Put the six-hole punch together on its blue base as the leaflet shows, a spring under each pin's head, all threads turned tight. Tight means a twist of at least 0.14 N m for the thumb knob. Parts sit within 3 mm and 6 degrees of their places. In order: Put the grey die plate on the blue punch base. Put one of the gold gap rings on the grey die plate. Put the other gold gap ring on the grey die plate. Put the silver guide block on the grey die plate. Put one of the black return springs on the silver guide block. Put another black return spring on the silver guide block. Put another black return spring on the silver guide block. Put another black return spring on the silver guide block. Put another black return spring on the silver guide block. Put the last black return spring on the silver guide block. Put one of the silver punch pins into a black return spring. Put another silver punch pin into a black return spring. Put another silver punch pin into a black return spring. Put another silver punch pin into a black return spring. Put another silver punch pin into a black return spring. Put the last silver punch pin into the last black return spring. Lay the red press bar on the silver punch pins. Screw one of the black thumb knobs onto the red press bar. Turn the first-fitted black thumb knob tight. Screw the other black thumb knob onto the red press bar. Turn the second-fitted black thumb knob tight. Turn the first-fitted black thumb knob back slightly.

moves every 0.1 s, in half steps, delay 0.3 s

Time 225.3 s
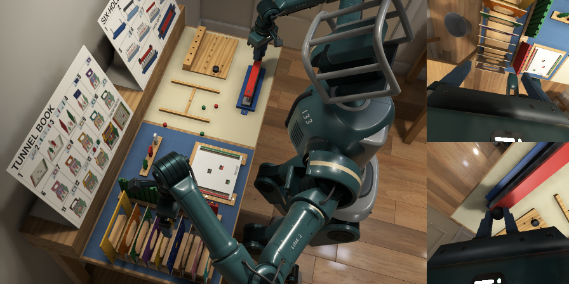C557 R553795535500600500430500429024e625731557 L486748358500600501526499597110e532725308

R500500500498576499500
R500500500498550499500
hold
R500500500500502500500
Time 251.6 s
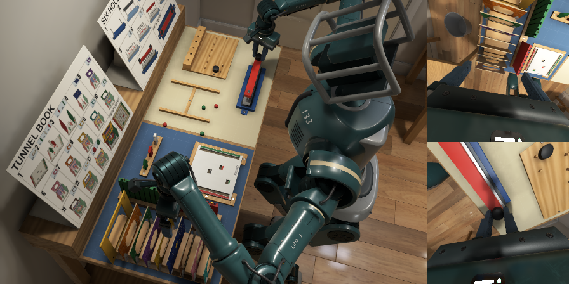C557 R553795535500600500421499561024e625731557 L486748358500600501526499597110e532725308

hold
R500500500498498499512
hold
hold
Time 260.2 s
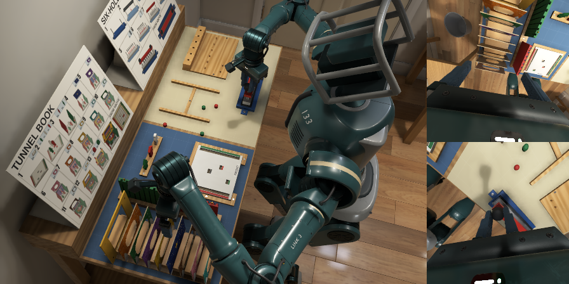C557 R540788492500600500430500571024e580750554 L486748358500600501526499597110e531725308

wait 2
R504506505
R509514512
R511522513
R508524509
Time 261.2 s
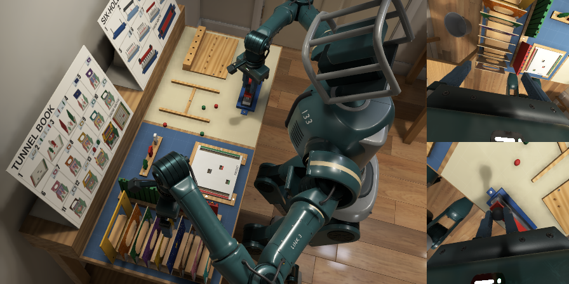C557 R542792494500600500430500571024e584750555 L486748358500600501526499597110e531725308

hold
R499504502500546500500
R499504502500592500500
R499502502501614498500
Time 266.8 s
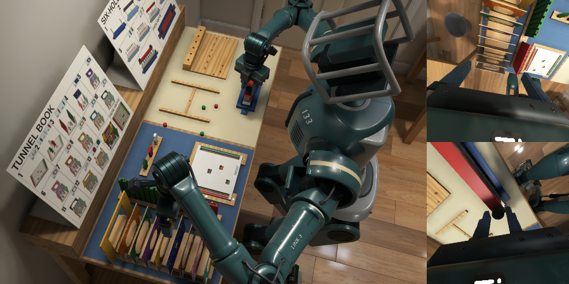C557 R542794494500600500585500448033e584755554 L486747358500600501526499597110e532725308

R500500500502376501500
R500500500500376503500
R500500500499376502500e502488504
R500500500500376500500
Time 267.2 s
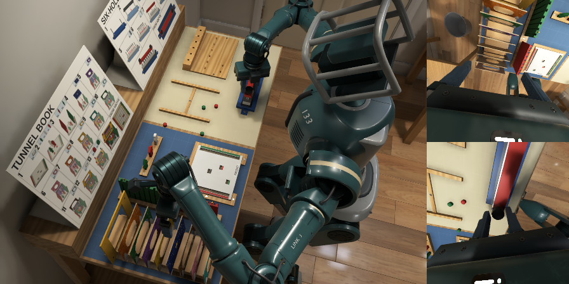C557 R542794494500600500590500544033e584754555 L486748358500600501526499597110e532725308

R500500500502376501500
R500500500500374500500
R500500500499374502500
R500500500499376502500
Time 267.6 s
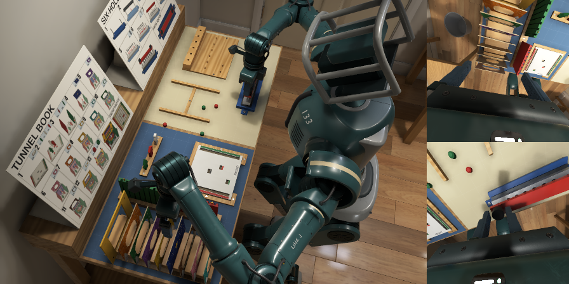C557 R542794494500600500532500595033e585752555 L486748358500600501526499597110e532725308

R501500498500384503500
R500500500502426501500
hold
R500500500500496500500
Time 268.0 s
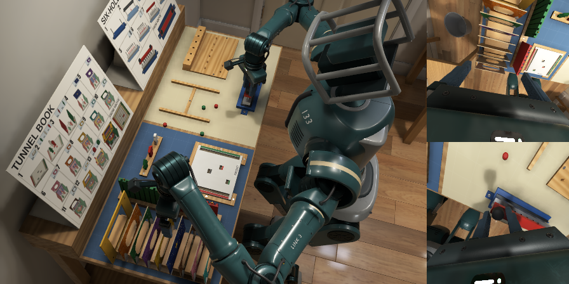C557 R542794494500600500446500584033e585752555 L486748358500600501526499597110e531725308

hold
hold
R500500500500500500467
hold
hold
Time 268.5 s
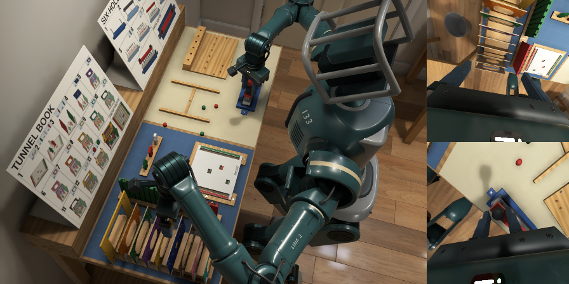C557 R542794494500600500429500570033e585752555 L486748358500600501526499597110e531725308

hold
R500500500500508500500
R500500500500546500500
R500502500500588497500
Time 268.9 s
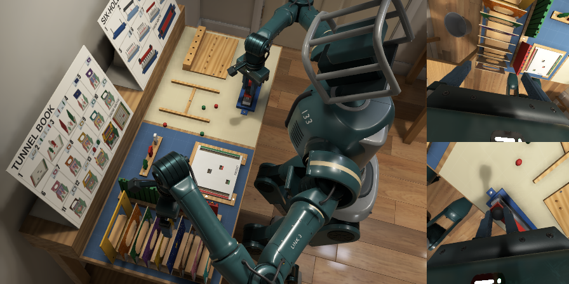C557 R542794494499600500429500570025e585752555 L486748358500600501526499597110e531725308

R500502500500610497500e498498499
R500502500500616497500
R501502498498616499500
R501502498498616499500
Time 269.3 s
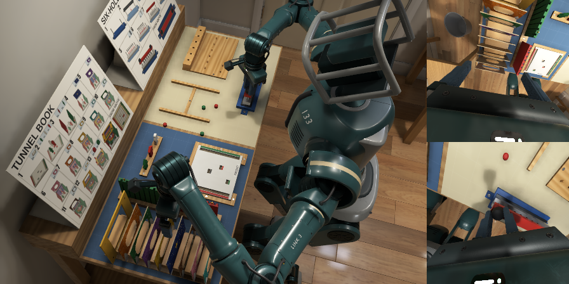C557 R542794494500600500464500593025e584752555 L486748358500600501526499597110e531725308

R501502498498616499500
R501502498498614499500
R500502497498614499500
R500502497498616499500
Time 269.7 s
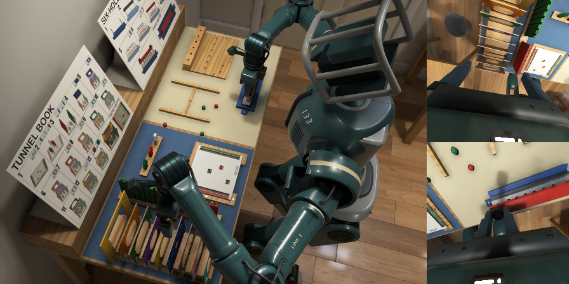C557 R542794494500600500545500589025e585752555 L486748358500600501526499597110e532725308

R500502497498616499500
R500502497498616499500
R500502497498616499500
R500502497498616499500
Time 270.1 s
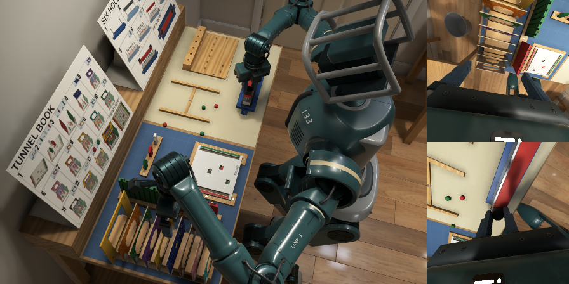C557 R542794495500600501596500527025e584754555 L486748358500600501526499597110e532725308

R500502497498614499500e500500500
R500502497498616499500
R500502497498616499500
R497502498497616498500
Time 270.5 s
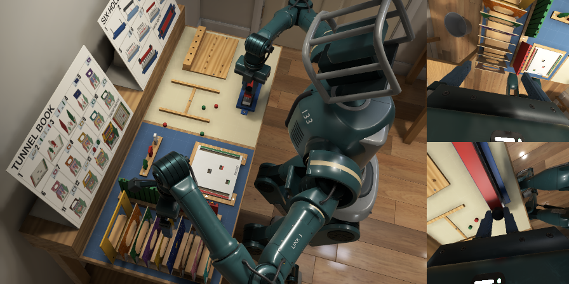C557 R542794495499600501584501446025e585755554 L486748358500600501526499597110e532725308

R497502498497614498500
R497502498498614499500
R498502499498616499500
R498502499500616500500
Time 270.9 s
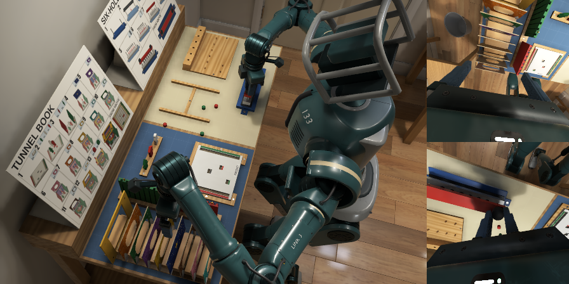C557 R542794494500600501507501400025e584756554 L486747358500600501526499597110e532725308

R498502499500616500500
R498502499500616500500
R498502499500616500500
R498502499498616499500e502500501
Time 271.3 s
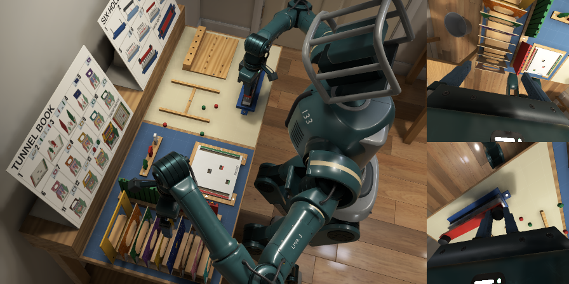C557 R542794494500600500439500421025e584757554 L486748358500600501526499597110e532725308

R498502499498616499500
R500502500498608499500
R500502500501568498500
hold
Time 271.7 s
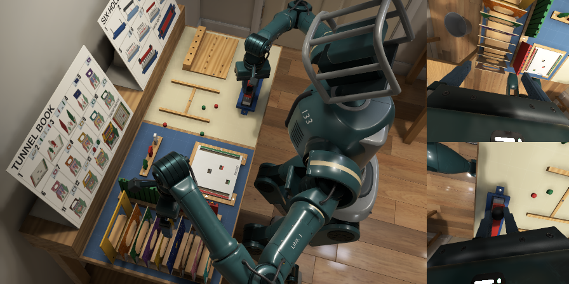C557 R542794494500600500400500493025e584758554 L486748358500600501526499597110e532725308

R500502500498504499500
hold
hold
R500502500500500500510
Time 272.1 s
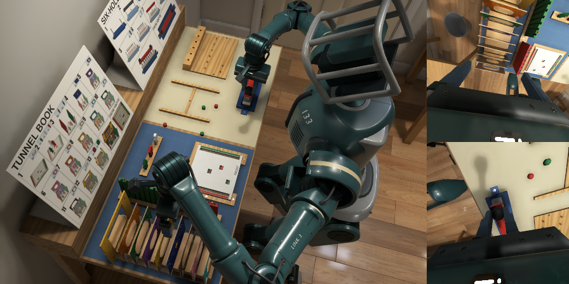C557 R542794494499600500406499533025e584758553 L486748358500600501526499597110e532725308

R500502500500500500508
hold
hold
R500500500500492500500
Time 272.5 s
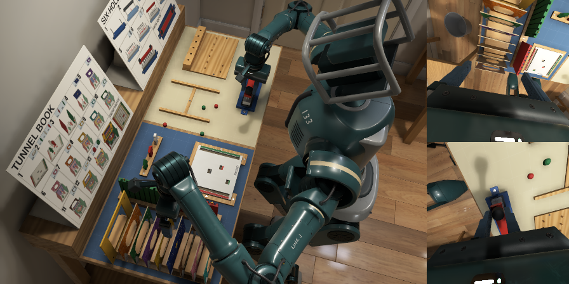C557 R542794494499600500406499534034e585758553 L486748358500600501526499597110e532725308

R500500500500450500500
R500498500500404500500
R499498502500380500500
R500500500500376500500
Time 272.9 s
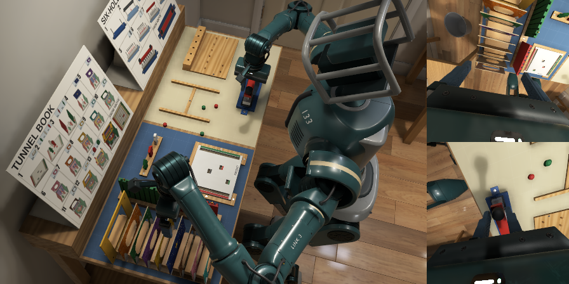C557 R542795494499600500404499528033e585758553 L486748358500600501526499597110e532725308

R500502500499376502500
R500500500499376502500
R500500500500376503500
R500500500500376503500e499488502
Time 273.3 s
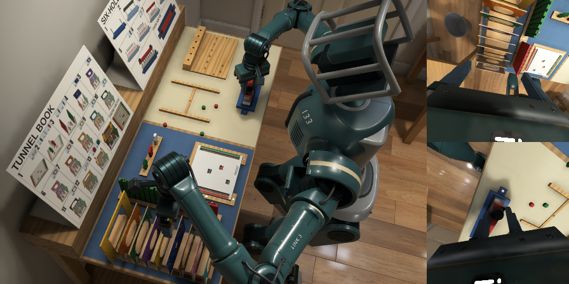C557 R542794494500600500415500447033e584758554 L486748358500600501526499597110e532725308

R500500500500376503500
R500500500500376500500
R500500500500376500500
R500500500499374502500
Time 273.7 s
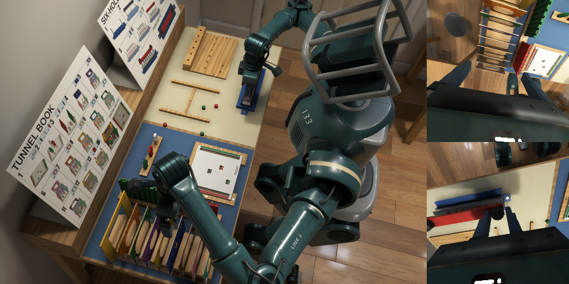C557 R542794494500600500489500401033e585756554 L486748358500600501526499597110e532725308

R500500500499376502500
R500500500502376501500
R500500500502376501500
R500500500499376502500e503490502
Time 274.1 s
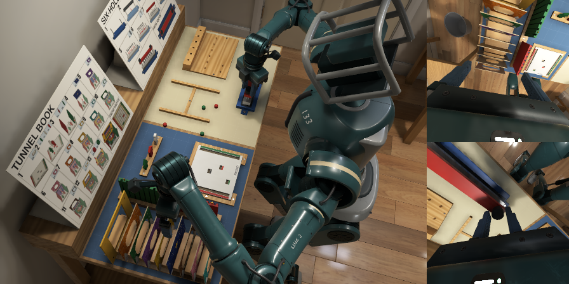C557 R542794494500600500571500430033e584755554 L486748358500600501526499597110e532725308

R500500500499376502500
R500500500499376502500
R500500500500376500500
R500500500500376500500
